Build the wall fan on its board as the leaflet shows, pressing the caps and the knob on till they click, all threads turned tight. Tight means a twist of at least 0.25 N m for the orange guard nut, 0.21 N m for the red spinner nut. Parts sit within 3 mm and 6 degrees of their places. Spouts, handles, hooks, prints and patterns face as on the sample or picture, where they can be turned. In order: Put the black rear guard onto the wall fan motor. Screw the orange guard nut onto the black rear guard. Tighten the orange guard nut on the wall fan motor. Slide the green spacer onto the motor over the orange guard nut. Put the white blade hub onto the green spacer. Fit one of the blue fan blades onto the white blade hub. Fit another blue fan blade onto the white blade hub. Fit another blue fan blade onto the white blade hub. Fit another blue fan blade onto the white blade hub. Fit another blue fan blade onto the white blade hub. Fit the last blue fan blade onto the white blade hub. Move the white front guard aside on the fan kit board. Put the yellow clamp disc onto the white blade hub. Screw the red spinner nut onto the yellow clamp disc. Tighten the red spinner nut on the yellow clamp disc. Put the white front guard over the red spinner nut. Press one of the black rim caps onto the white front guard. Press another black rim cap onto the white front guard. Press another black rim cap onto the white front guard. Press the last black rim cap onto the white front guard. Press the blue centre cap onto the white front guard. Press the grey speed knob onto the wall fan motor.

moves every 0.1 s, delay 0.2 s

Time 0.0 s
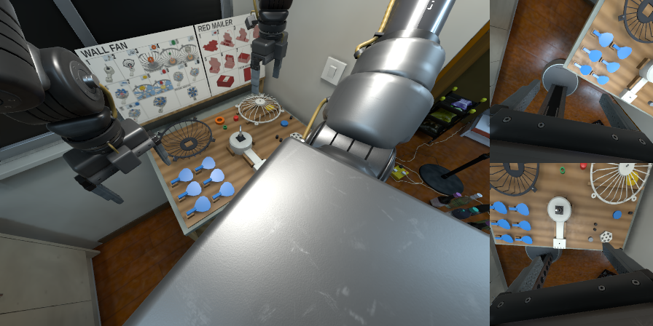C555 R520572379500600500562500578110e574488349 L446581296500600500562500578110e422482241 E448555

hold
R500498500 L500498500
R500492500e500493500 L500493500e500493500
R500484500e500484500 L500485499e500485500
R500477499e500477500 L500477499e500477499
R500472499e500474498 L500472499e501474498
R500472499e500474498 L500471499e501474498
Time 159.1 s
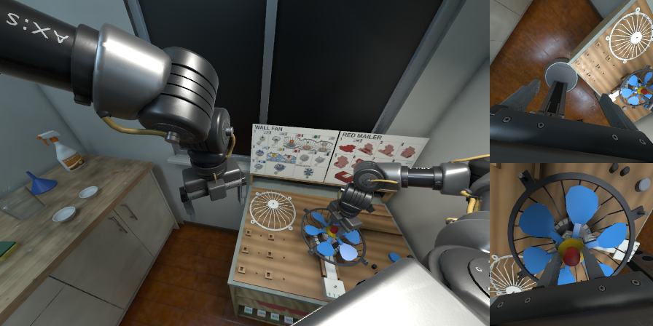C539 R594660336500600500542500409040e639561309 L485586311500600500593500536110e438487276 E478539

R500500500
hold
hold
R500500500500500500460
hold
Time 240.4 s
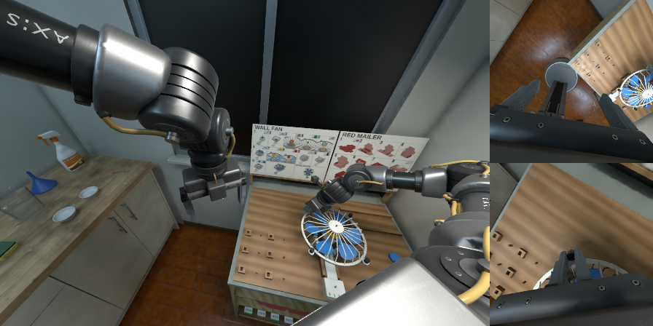C539 R575662365479592532583500555014e636568312 L485586311500600500593500536110e437488276 E478539

R501510497
R502512496498500499500
R503512496
R503511496
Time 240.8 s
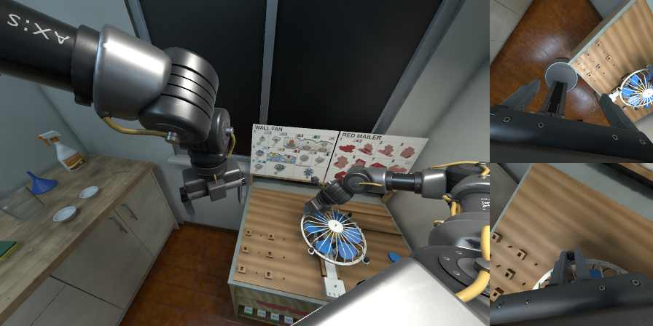C539 R575662366478591534584500555014e636569313 L485586311500600500593500536110e438488277 E478539

R503506496
R502501497
R502499498
R500499500
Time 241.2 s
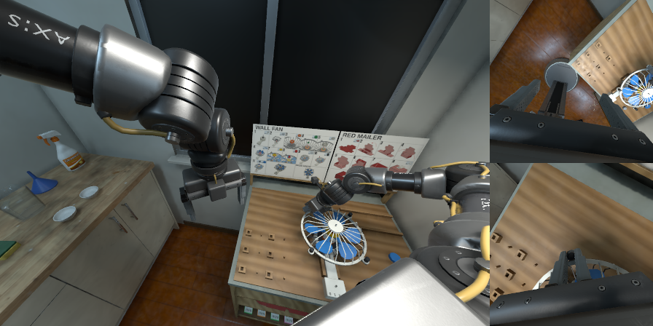C539 R575662366479592533584500555014e636568313 L485586311500600500593500536110e438488277 E478539

hold
hold
hold
hold
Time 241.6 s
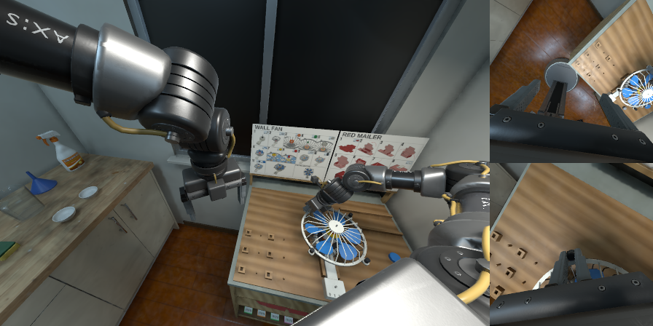C539 R575662365479593532584500555014e635568312 L485586311500600500593500536110e438487276 E478539

hold
R500500500500500500510
hold
hold
hold
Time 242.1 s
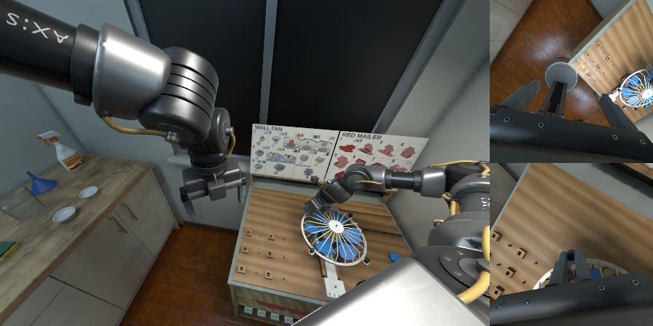C539 R575662365479593532584500555018e635568313 L485586311500600500593500536110e437487276 E478539

R500498499498500499500
R500496498494500496500
R500494498490500494500
R501494497488500492500
